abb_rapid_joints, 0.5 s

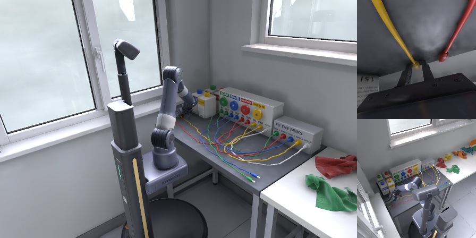R joints -27 32 100 61 42 -105, 426 331 16, 4 67 -74, -100 6 0, 28. Torso joints 369. Base. Camera -584 -1111 812, 51 75 -42, 81 -59 -6
MoveAbsJ [-26.8,32.3,99.6,61.3,41.6,-105.1], vmax, fine, tool0;
g_MoveTo 27.8;
Set_torso [369.0];
Set_base [0.0,0.0,0.0];

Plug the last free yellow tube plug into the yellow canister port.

MoveAbsJ [-26.8,32.3,99.6,61.1,41.7,-104.9], vmax, fine, tool0;
g_MoveTo 0.0;
Set_base [-0.2,0.0,0.0];
